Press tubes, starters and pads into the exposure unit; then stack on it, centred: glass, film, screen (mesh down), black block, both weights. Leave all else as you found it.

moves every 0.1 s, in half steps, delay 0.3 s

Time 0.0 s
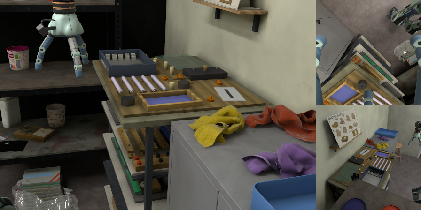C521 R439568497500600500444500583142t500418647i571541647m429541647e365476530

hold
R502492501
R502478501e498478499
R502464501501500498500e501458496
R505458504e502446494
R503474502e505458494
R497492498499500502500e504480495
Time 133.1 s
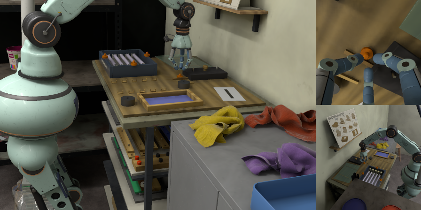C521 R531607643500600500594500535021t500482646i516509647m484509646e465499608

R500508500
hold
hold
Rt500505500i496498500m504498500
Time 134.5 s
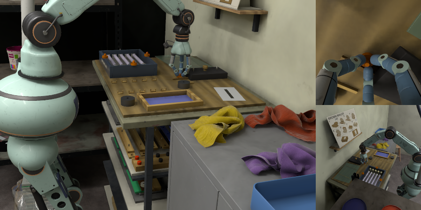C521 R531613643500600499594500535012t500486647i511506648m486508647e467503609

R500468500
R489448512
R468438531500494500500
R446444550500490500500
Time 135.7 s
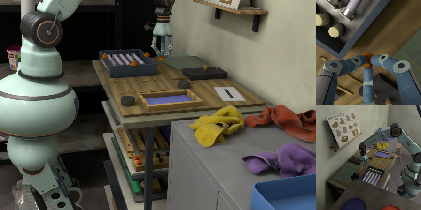C521 R507596665500600500587500549012t500487647i511507647m486508647e450490616

R423480575499486502500
R422480572499486502500
R423480575502486501500
R423480575502484501500
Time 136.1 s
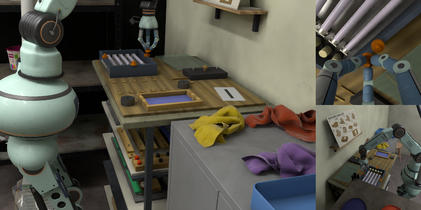C521 R490591681501600500582500558012t500487647i511507647m486508647e442488622

R422480572502484501500
R424488570502486501500
R428504568500488500500
R444522556500490500500
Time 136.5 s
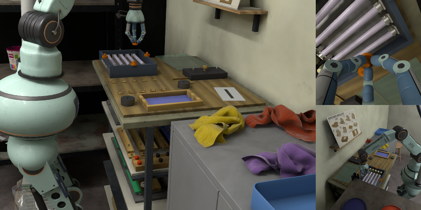C521 R473587697500600499575500566012t500487647i511507647m486508647e435489629

R470536530
R490534510502498501500
hold
hold
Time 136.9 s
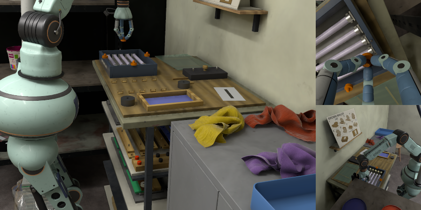C521 R458587712501600499568500573012t500487646i511507647m486508647e429493637

hold
hold
R490512503500500497500
R482522504500498493500
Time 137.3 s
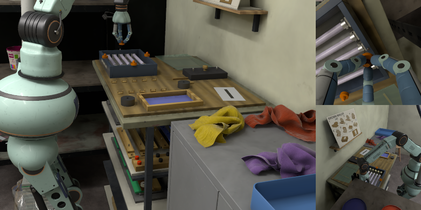C521 R457592713500600500568500574012t500487646i511507647m486508647e429495638

R486526505
R496524502
R500520500
R500516500
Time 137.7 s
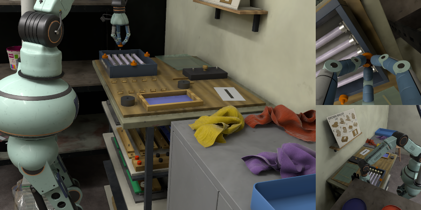C521 R454595714503600500567498574012t500487646i511507647m486508647e427495639

R500510500
hold
hold
hold
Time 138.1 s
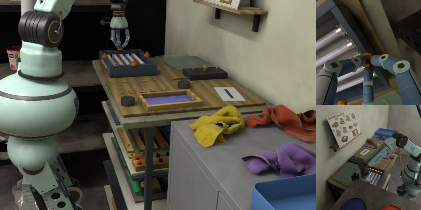C521 R454599714503600500567498574012t500487646i511507647m486508647e427497641

R500508500t500520488i475484481m528485481
R500518500t500529480i466479468m537479468
R498526499i465479467m538479467
R498532499t500530479m538478466
R500532500i465477466
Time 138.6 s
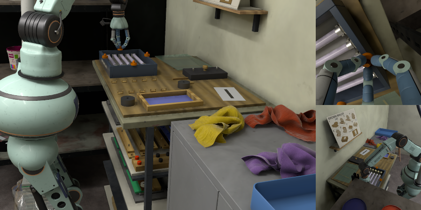C521 R454599714504600500567497574012t500487646i511508647m486508647e428497641

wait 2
R500520500t500526483i469479471m534479471
R500510500t500510492i485489486m518488486
R500498500t500490499i506501498m497500497
R502482497t500484501i515506500m489505499
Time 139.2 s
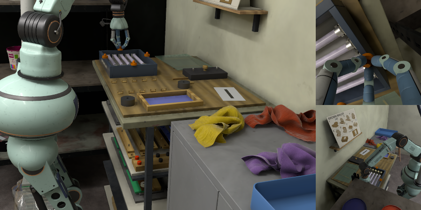C521 R454600714504600501567497574012t500488646i510509647m486509647e428497641

R515460489500502500500t500482502i517508501m487507500
R533450479500506500500t500489502i513507502m489506502
R560470465500508500500i505503501m495503501
R580494455501510498500t500501500m499500500
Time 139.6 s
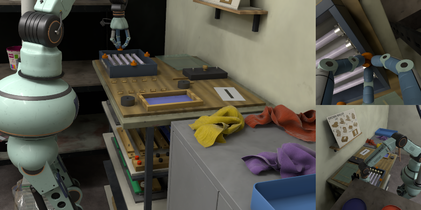C521 R455599714504600500567498574014t500485644i512508644m486509645e427497640

R589506449501510498500t500501500i499500500
R592506446500512497500
R589504446500512497500
R588504448502510497500
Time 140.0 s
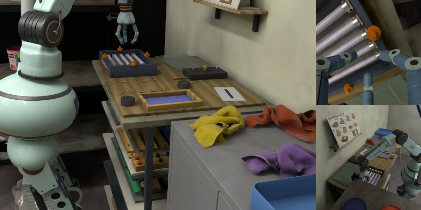C521 R466592707504600500571497570044t500470647i526515647m474515647e432493635

R588504448502510497500
R589506446501512498500
R591506447501512498500
R589506449502510497500
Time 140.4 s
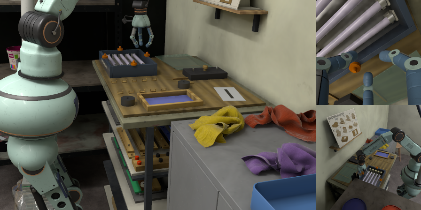C521 R486593695505600501576495564042t500471647i525515647m475514646e440493629

R588506448502510497500
R588504448501510498500
R591504447500512497500
R591506447500512497500
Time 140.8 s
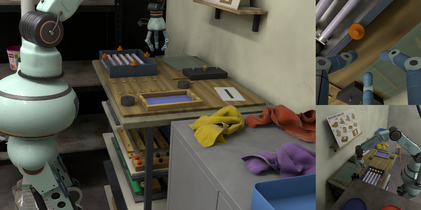C521 R506594684507600502582493558042t500471647i525515647m475514646e449495624

R589506449502510497500
R588506448502510497500
R591506447502512497500
R591504447502512497500
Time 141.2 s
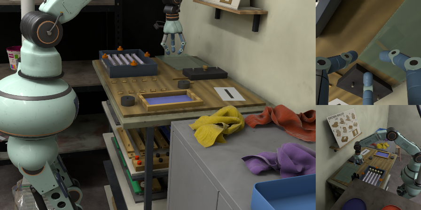C521 R526595672508600502586492550042t500471647i525515647m475514646e458501620

R589506449501510498500
R583506452501510498500
R562510463502508497500
R538512478
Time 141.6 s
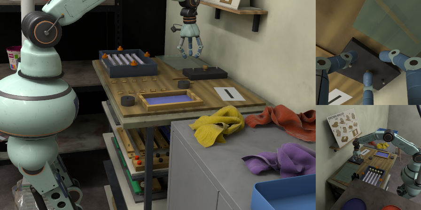C521 R545596661510599503590490543042t500471647i525515647m475514646e468510615

R517508490501502498500
R504504498
hold
R500500500
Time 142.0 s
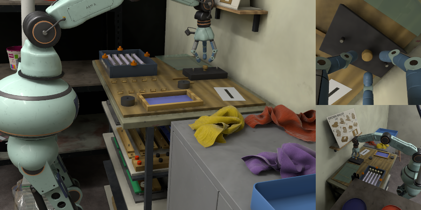C521 R559598653510599504592489538042t500471647i525515647m475514646e476520612

R500504500
R500518500
R500534500499500502500
R500540500
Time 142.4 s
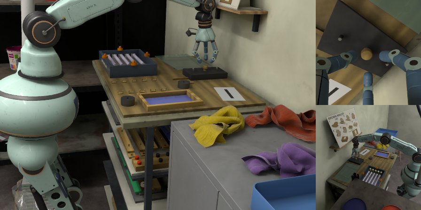C521 R560598652511599504592488537042t500471647i525515647m475514646e476521612

R501538498
R501522498498500499500
R500508500
hold
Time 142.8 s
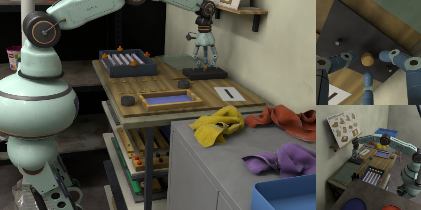C521 R560605652510599504592489537042t500471647i525515647m475514646e478524612

hold
Rt500505500i496497500m504498500
hold
Rt500505500i496497500
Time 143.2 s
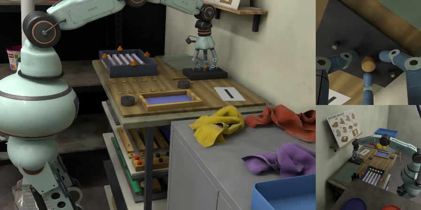C521 R560607652511599503592489537042t500471647i525515647m475514646e478525612

Rt500505500i496497500m504498500
Rt500505500i496498500m504498500
Rt500505500i496498500
Rt500505500i495498500m504498500
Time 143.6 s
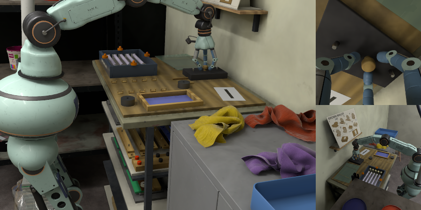C521 R560607652511599503592489537033t500476647i522512647m478512646e478525612

Rt500505500i496498500m504498500
Rt500500499i496497500
Rt500499499i500499499m504498500
Rt500508497i492495496m507496497
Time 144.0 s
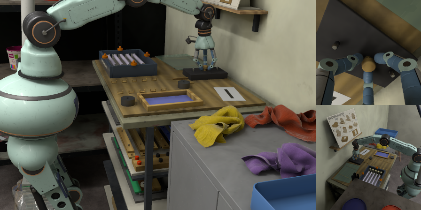C521 R560607652511599503592489537023t500482647i517510647m482510646e478525612

Rt500521491i478487486m521488487
Rt500529484i467481475m531482476
Rt500523487i472484480m526485481
Rt500521488i473483481
hold
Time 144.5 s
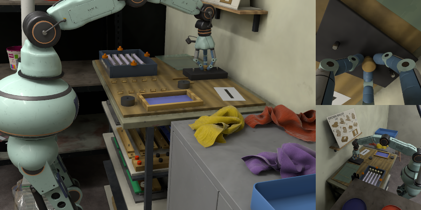C521 R560607652511599503592489537018t500484646i515509646m485509646e478525612

R500496500
R500478500
R495460496
R471450482t500524485i470482477m528484478
R446452465t500527483i467480473m531482475
R425466450t500529480i464479469m534481471
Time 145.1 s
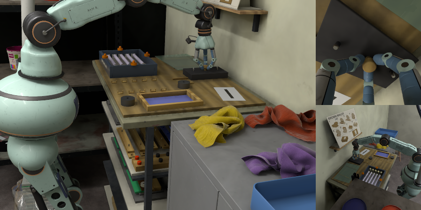C521 R560606652510599503592489537017t500485646i515509646m486509646e478525612

R415486443
R414496442t500529481
R411498442
R411498442
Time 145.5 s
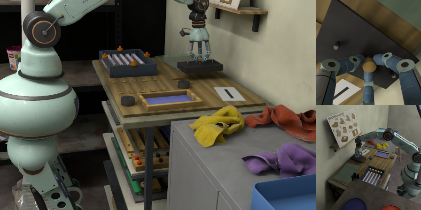C521 R550597646511599503592489537017t500485646i515509646m486509646e470506608

R411498442
R413498443
R411498442
R413496443
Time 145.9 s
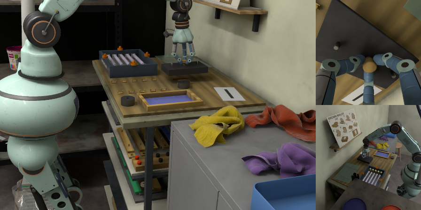C521 R531597633511599503592488537016t500486646i515510646m486509646e457488600

R413496443
R415498443
R420500446
R441510462
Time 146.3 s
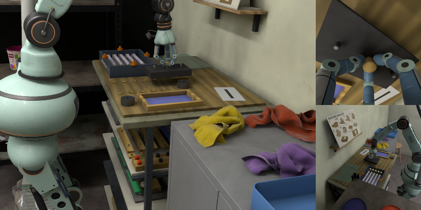C521 R512597620511599503592488537016t500486646i515510646m486509646e445477593

R468518479
R489514492
hold
hold
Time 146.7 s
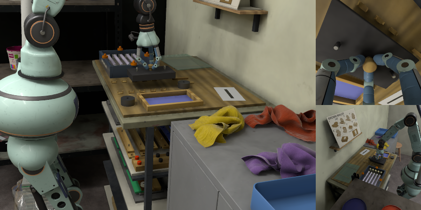C521 R496598610511599504592488537016t500486646i515510646m486509646e435471587

hold
R498510499500502503500
R497522498
R498528499500502503500
